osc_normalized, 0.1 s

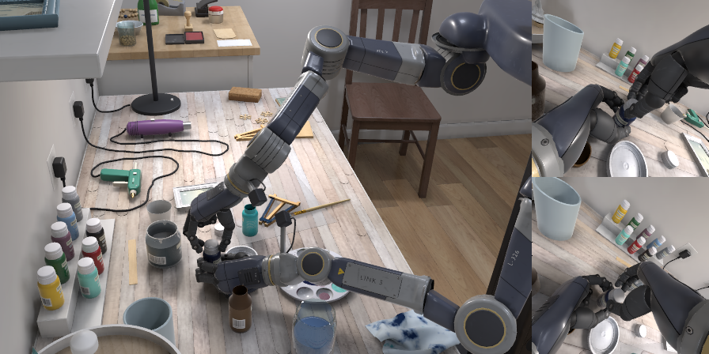R 658 -8 79, 1 0 -100, 100 -5 1, 29, tips 23 24 124, 23 70 126, 5 66 124, -9 40 58, -22 40 52. L 656 -4 34, 42 -81 -41, -89 -46 -2, 29, tips 15 -24 125, 25 -67 126, 6 -68 125, -10 -43 56, -22 -41 51. Camera 693 847 768, -14 -84 -53, -99 16 2

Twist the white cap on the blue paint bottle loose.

[0.000, 0.000, 0.000, 0.000, 0.000, 0.000, 0.34, -0.003, -0.006, 0.000, -0.003, -0.007, -0.002, 0.000, 0.000, 0.000, 0.000, 0.000, 0.000, 0.000, 0.000, 0.000, 0.000, 0.000, 0.000, 0.000, 0.000, 0.000, 0.71, 0.000, 0.000, 0.000, 0.000, 0.000, 0.000, 0.000, 0.000, 0.000, 0.000, 0.000, 0.000, 0.000, 0.000, 0.000]
